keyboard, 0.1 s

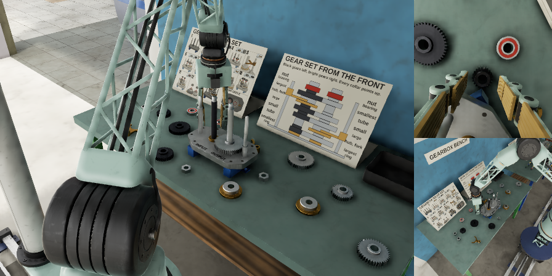R 22 739 1227, 0 100 -1, 99 0 12, 61. Camera 798, 0 55 83, 100 0 0

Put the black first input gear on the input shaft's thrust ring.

-
